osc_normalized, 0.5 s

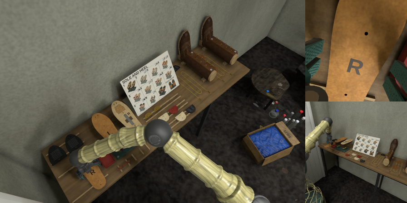R 817 175 33, 0 1 -100, -10 -99 -1, 107. Base. Camera 298 115 1299, 39 -37 -84, -72 -70 -3

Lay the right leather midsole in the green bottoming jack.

[0.006, -0.005, -0.118, 0.000, 0.000, 0.000, -0.91, 0.000, 0.000, 0.000]
